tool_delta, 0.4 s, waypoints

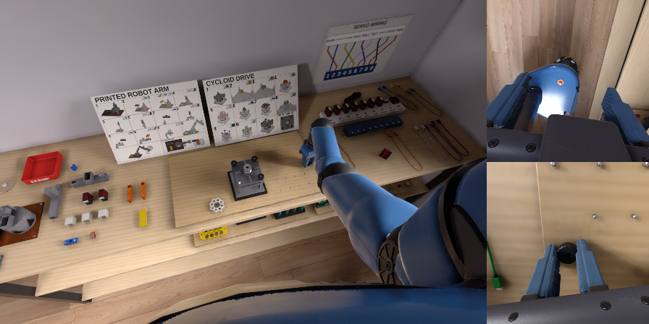R 280 871 566, 0 100 0, -90 0 -43, 24. L -548 745 -140, -1 100 0, -18 0 98, 94. Base. Head -15 57. Camera 1758, 0 84 55, 100 0 0

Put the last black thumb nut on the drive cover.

R502546458500500447476 L500500500 B500500500
